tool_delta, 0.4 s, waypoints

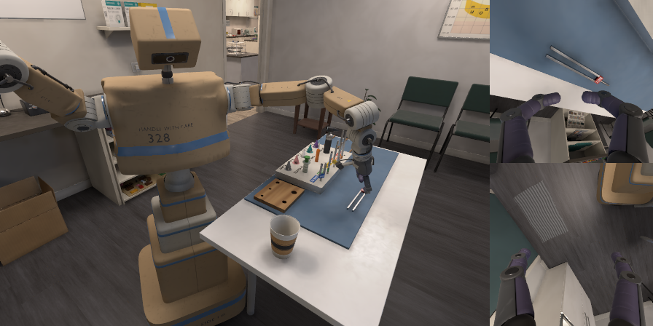R -582 382 333, 0 100 0, 91 0 41, 126, tips 0 -74 146, 0 74 147. L 449 531 785, 32 93 16, 3 -18 98, 30, tips 0 23 130, 0 -23 130. Base. Camera 634, 1 49 87, 100 -2 0

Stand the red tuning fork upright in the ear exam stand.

L496519533490506433499t500500500i500500500 B500500499
